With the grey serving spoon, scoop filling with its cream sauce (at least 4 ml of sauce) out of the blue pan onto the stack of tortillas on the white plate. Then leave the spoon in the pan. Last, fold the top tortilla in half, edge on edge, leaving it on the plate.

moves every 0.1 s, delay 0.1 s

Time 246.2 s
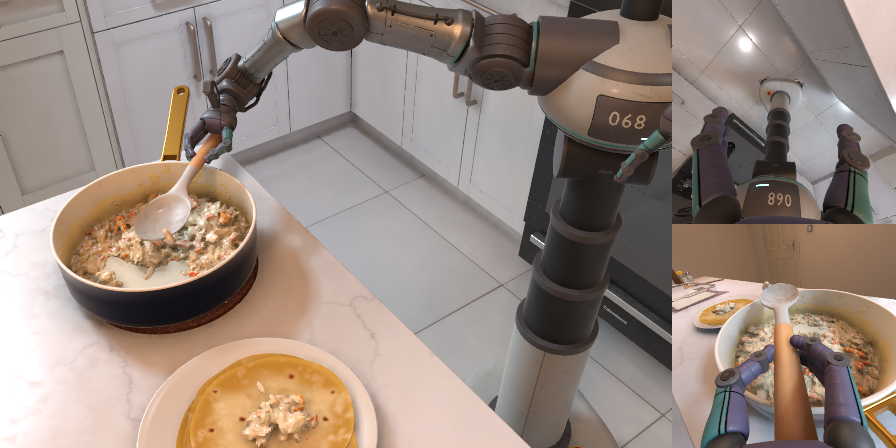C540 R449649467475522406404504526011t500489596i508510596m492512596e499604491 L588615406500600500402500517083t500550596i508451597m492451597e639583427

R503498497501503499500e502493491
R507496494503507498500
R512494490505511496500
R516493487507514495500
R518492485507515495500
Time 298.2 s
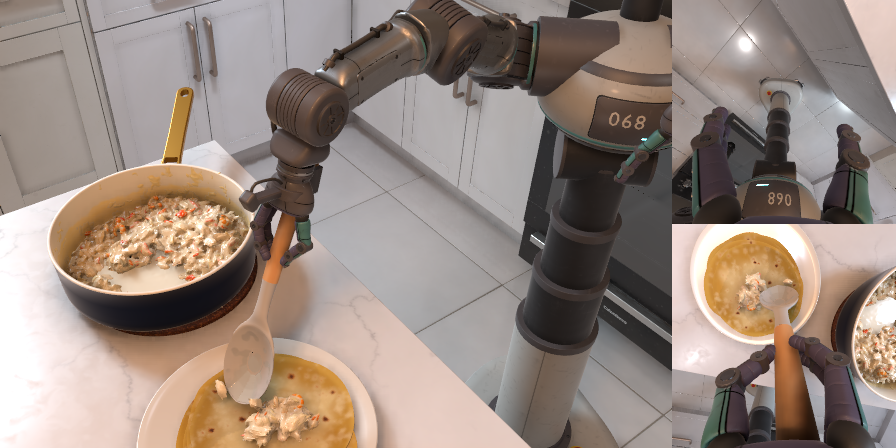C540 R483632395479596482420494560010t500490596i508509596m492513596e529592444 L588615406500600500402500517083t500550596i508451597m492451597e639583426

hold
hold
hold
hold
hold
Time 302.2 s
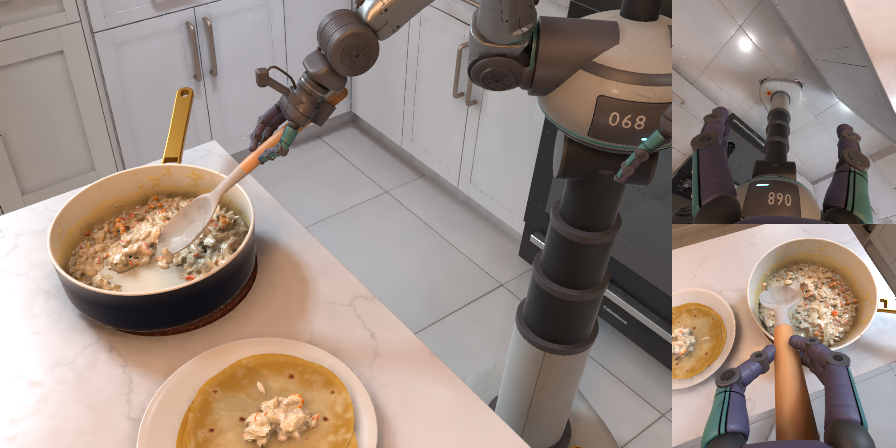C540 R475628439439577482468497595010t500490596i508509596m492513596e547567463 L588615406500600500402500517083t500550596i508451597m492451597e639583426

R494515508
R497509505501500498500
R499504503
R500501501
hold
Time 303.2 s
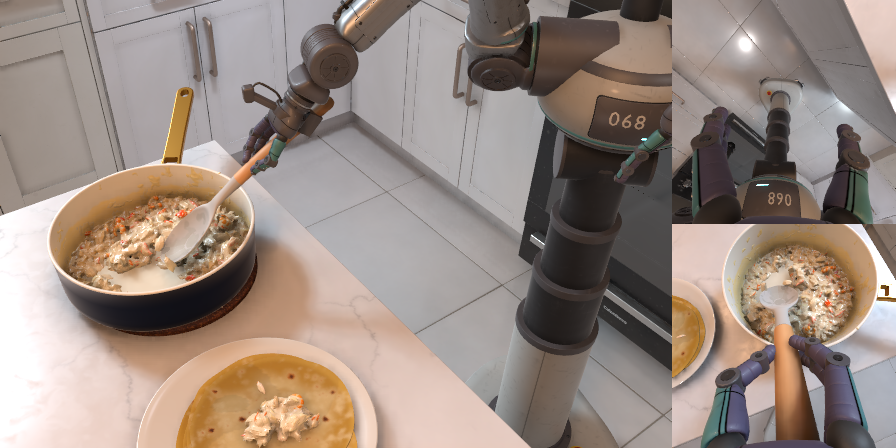C540 R472635443443581485469496595010t500490596i508509596m492513596e540569463 L588615406500600500402500517083t500550596i508451597m492451597e639583426

hold
hold
hold
hold
hold
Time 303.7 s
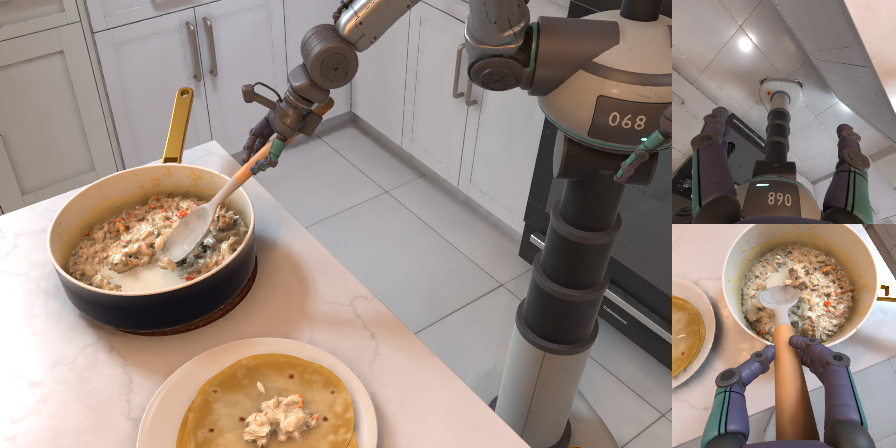C540 R472635443443581485469496595010t500490596i508509596m492513596e540569463 L588615406500600500402500517083t500550596i508451597m492451597e639583426

hold
hold
R500504500
R500509500
R501515500
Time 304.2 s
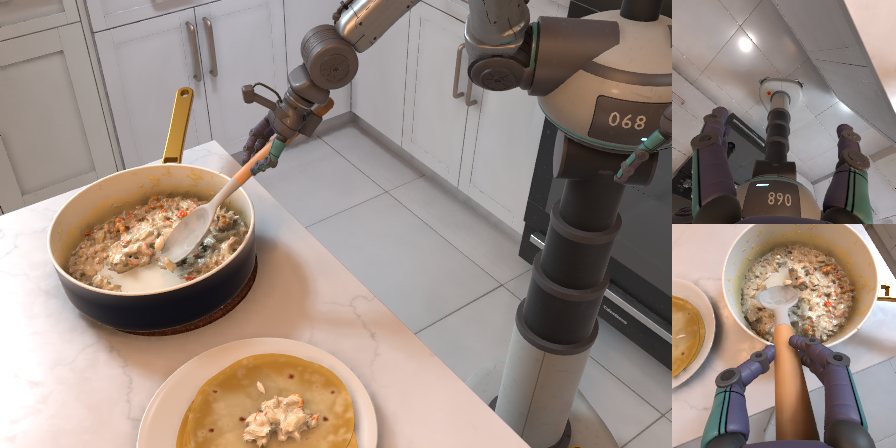C540 R472636443443581485469496595010t500490596i508509596m492513596e540569463 L588615406500600500402500517083t500550596i508451597m492451597e639583426

R501519500
R501519500500500501500
R500516500499500502500
R497513499499500503500
R494512498499500504500
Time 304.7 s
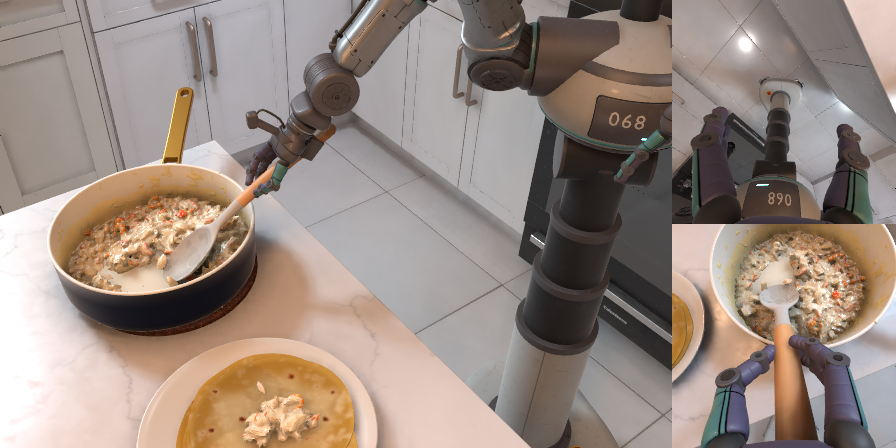C540 R472645443441580484469497595010t500489596i508509596m492513596e534572462 L588615406500600500402500517083t500550596i508451597m492451597e639583426

R491511498498500505500
R489510497497500507500
R491512497496499508500t500522487i500482490m500478488
R494513498496500509500t500519490i500485492m500481490e487510498
R496511499497500508500t500518492i500486493m500482491e491510495
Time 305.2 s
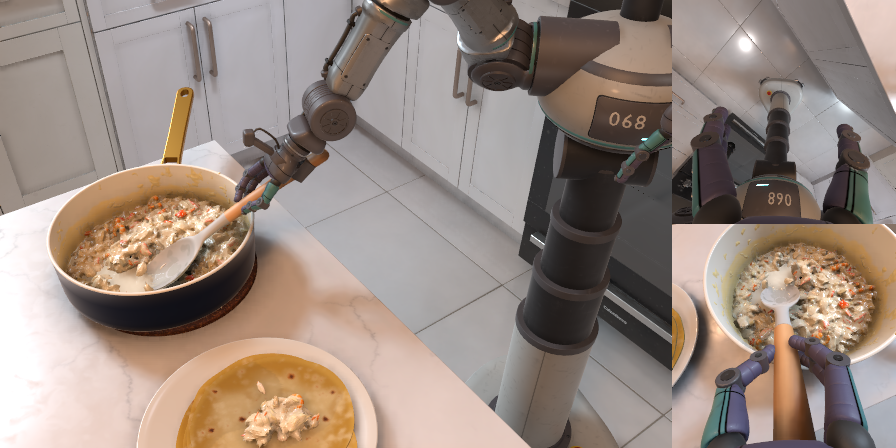C540 R468651441433572480469498595010t500489596i508509596m492513596e527576462 L589615406500600500402500517083t500550596i508451597m492451597e639583426

R499507500498500506500
R502503501497500507500t500518491
R504499502496500510500
R505496502495500512500
R506495502495500514500
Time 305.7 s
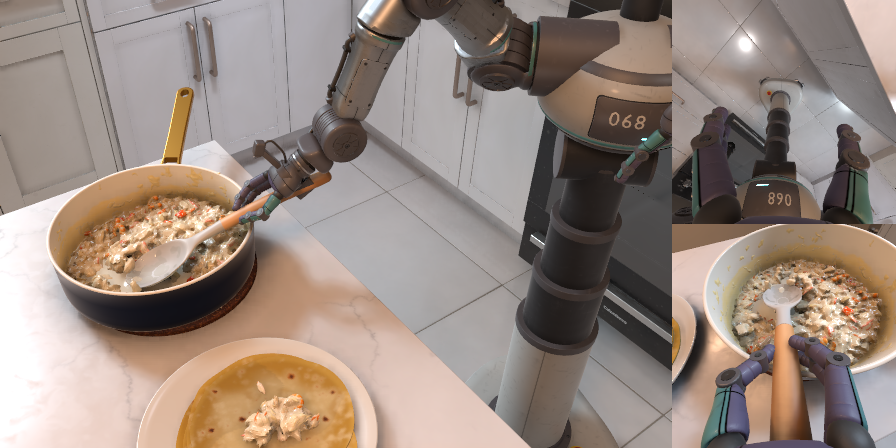C540 R467654441423559476470499595011t500489596i508509596m492513596e524580460 L588615406500600500402500517083t500550596i508451597m492451597e639583426

R506494502494500516500
R505494501493500517500
R504495502494498516500
R504496502494496515500
R504498501494495513500
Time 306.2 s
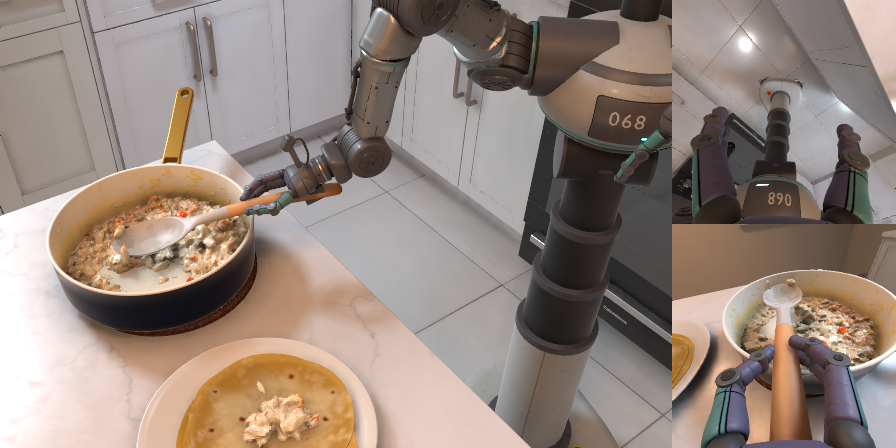C540 R470651442410531470469501595011t500489596i508509596m492513596e522584457 L588615406500600500402500517083t500550596i508451597m492451597e639583426

R504500500495495510500
R503500499497496506500
R501499500499498503500
R500499501500499502500
hold
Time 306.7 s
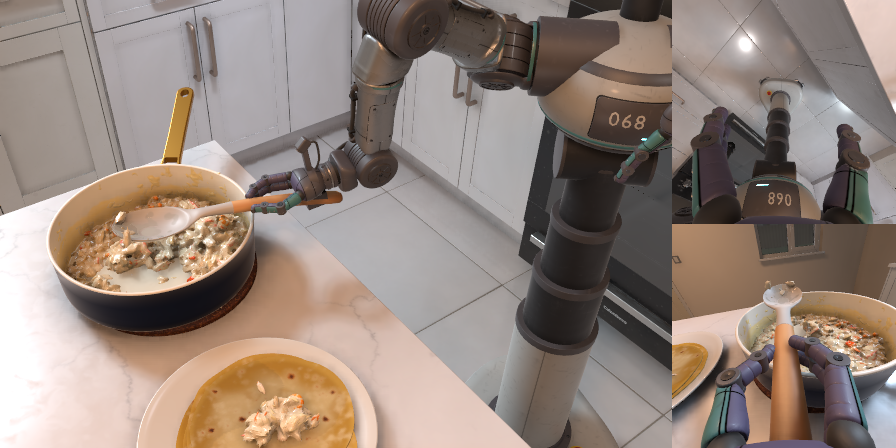C540 R471651442409514462462502592011t500489596i508509596m492513596e519590455 L588615406500600500402500517083t500550596i508451597m492451597e639583426

R500500500
hold
hold
Rt500519490i500487494
hold
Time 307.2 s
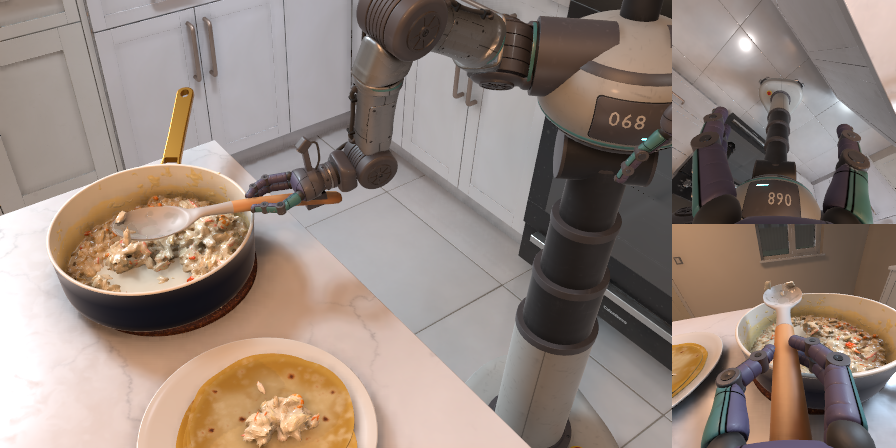C540 R471651442409513462462502592011t500489596i508509596m492513596e518590455 L588615406500600500402500517083t500550596i508451597m492451597e639583426

hold
hold
hold
hold
hold
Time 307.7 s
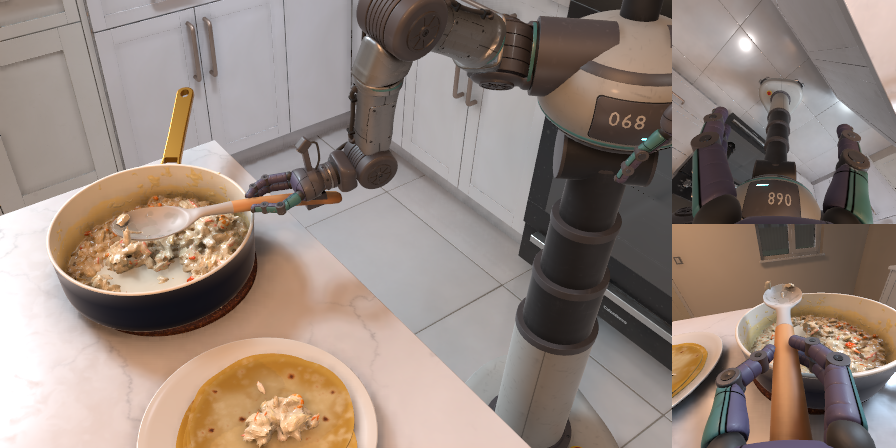C540 R471651442409513462462502592011t500489596i508509596m492513596e518590455 L588615406500600500402500517083t500550596i508451597m492451597e639583426

hold
hold
hold
hold
hold
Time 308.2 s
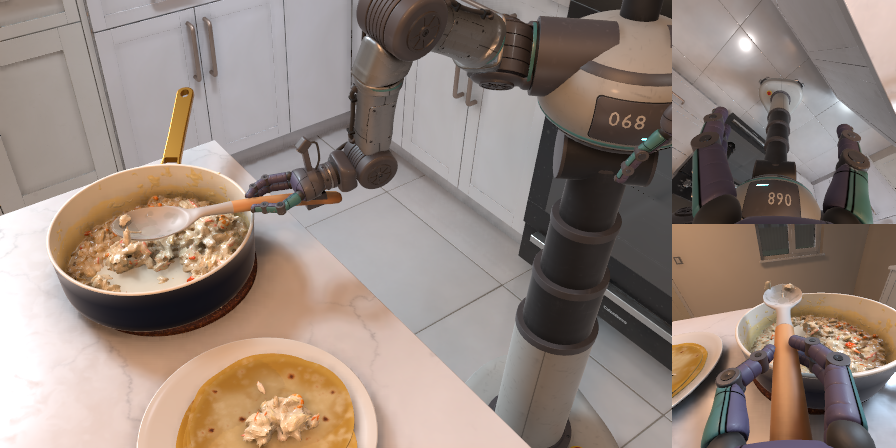C540 R471651442409513462462502592011t500489596i508509596m492513596e518590455 L588615406500600500402500517083t500550596i508451597m492451597e639583426

hold
hold
hold
hold
hold
